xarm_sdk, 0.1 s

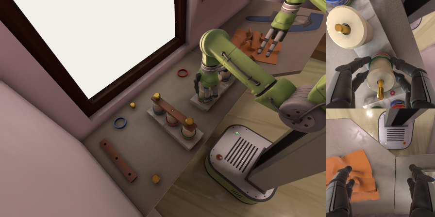R 232 -202 138, 0 0 -100, 0 100 0, 126, tips 18 -74 147, 18 74 147, -18 74 147, -18 -74 147. L 327 177 56, 0 0 -100, -87 49 0, 41, tips 19 29 146, 18 -29 146, -18 -28 146, -18 29 146. Base. Camera 111 602 603, 45 -37 -81, -72 -69 -9
right.set_servo_cartesian([232.2, -202.2, 138.1, 180.0, 0.0, 180.0])
right.set_gripper_position(850)
right.move_thumb(18.4, -73.8, 146.7)
right.move_index(18.4, 73.7, 146.7)
right.move_middle(-18.4, 73.7, 146.7)
right.move_ring(-18.4, -73.7, 146.7)
left.set_servo_cartesian([327.5, 176.5, 55.8, -179.9, -0.1, -119.3])
left.set_gripper_position(279)
left.move_thumb(18.9, 28.8, 146.0)
left.move_index(18.4, -28.6, 146.1)
left.move_middle(-18.4, -28.4, 145.8)
left.move_ring(-18.4, 28.9, 145.9)
base.move(0.0, 0.0, 0.0)

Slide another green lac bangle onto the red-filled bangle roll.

right.set_servo_cartesian([232.3, -202.1, 138.1, 180.0, 0.0, 180.0])
left.set_servo_cartesian([327.6, 176.5, 56.6, -179.9, -0.1, -119.3])
left.set_gripper_position(289)
left.move_thumb(19.0, 29.7, 146.0)
left.move_index(18.4, -29.2, 146.1)
left.move_middle(-18.4, -28.9, 145.8)
left.move_ring(-18.4, 29.6, 145.9)
